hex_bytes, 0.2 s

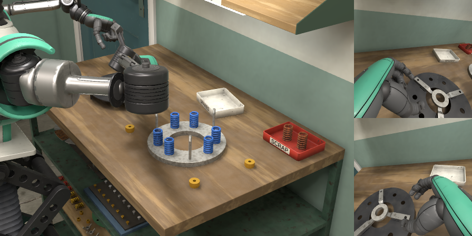R -121 654 1473, -32 68 66, 90 1 43, 52, tips 15 13 125, 24 80 126, 7 80 126, -10 41 66, -21 39 60. L -229 649 1710, 33 67 -67, -90 1 -43, 33, tips 15 -13 124, 15 -80 125, 6 -44 75, -10 -40 67, -22 -39 60. Base. Camera 796, 0 48 87, 100 0 0

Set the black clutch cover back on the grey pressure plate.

8037FF80380080080076C800800800800800800800800800800800800800800800800800800800800800A528008008008008008008008008008008008008008008008008D1800
